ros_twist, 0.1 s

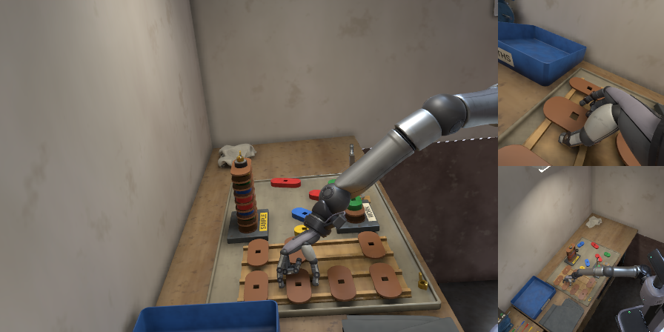R 692 -341 29, 36 37 -86, 72 -70 0, 40, tips 13 3 104, 12 76 105, 5 36 62, -8 34 55. Base. Camera 1226 199 622, -58 -72 -38, -74 66 -11

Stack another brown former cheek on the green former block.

twist: {linear: {x: 0.000, y: 0.000, z: 0.000}, angular: {x: 0.00, y: 0.00, z: 0.00}}
gripper: {position: 0.036}
thumb: {thumb_x: 0.000, thumb_y: -0.014, thumb_z: 0.000}
index: {index_x: 0.000, index_y: 0.019, index_z: 0.001}
middle: {middle_x: 0.000, middle_y: 0.000, middle_z: 0.000}
ring: {ring_x: 0.000, ring_y: 0.000, ring_z: 0.000}
cmd_vel: {linear: {x: 0.000, y: 0.000}, angular: {z: 0.00}}
